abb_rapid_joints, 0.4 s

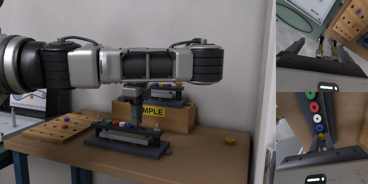R joints 98 87 -99 126 -90 89 -31, 321 -353 80, 0 0 -100, 94 -34 0, 21. L joints 121 46 -95 112 -64 98 -113, 367 168 244, 0 0 -100, 0 -100 0, 110. Torso joints 404. Base. Camera -471 -427 347, 97 9 -21, 9 -100 0
T_ROB_R: MoveAbsJ [97.7,87.1,-98.6,126.3,-90.5,89.1,-31.0], vmax, fine, tool0;
T_ROB_R: g_MoveTo 20.9;
T_ROB_L: MoveAbsJ [120.6,46.1,-94.5,112.2,-63.6,98.1,-112.8], vmax, fine, tool0;
T_ROB_L: g_MoveTo 110.0;
Set_torso [404.2];
Set_base [0.0,0.0,0.0];

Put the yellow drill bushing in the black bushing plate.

T_ROB_R: MoveAbsJ [96.1,87.1,-99.5,126.3,-92.1,87.1,-30.9], vmax, fine, tool0;
T_ROB_R: g_MoveTo 0.0;
